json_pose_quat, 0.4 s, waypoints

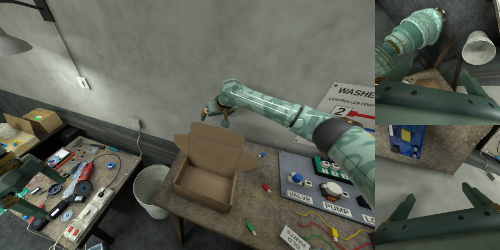R 631 -269 170, 48 -2 -88, 1 100 -2, 110. L 399 316 174, -24 -40 -88, 95 9 -30, 110. Base. Head -13 42. Camera 130 -19 614, 72 -17 -67, -23 -97 0
{"right": {"position": [0.631, -0.269, 0.170], "rotation": [0.248, 0.003, 0.969, -0.009], "gripper": 0.110}, "left": {"position": [0.399, 0.316, 0.174], "rotation": [0.041, 0.629, 0.738, -0.238], "gripper": 0.110}, "base": [0.000, 0.000, 0.000], "head": [-0.232, 0.739]}

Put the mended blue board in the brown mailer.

{"right": {"position": [0.591, -0.312, 0.135], "rotation": [0.105, 0.195, 0.975, 0.002]}, "left": {"position": [0.413, 0.321, 0.193], "rotation": [0.112, 0.670, 0.709, -0.191]}, "head": [-0.230, 0.740]}
